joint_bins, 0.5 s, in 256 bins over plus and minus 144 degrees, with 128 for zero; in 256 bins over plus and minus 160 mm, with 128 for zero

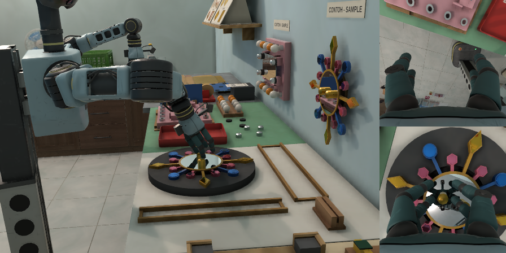R joints 104 57 -115 127 -117 66 -16, 463 -181 65, 41 3 -91, 8 -100 1, 32, tips 19 -24 131, 19 25 131, -19 24 131, -19 -24 131. L joints 152 84 -132 112 103 -106 118, 382 395 227, 0 0 -100, 0 -100 0, 112, tips 19 66 131, 19 -66 131, -19 -66 131, -19 66 131. Torso joints 709. Base. Camera 53 -1240 488, 31 90 -29, 94 -34 -4

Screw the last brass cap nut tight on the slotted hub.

124 130 131 115 161 124 47 74 128 128 128 128 128 128 128 128 128 128 128 128 128 128 128 128 128 128 128 255 128 128 128 128 128 128 128 128 128 128 128 128 131 128 128 128
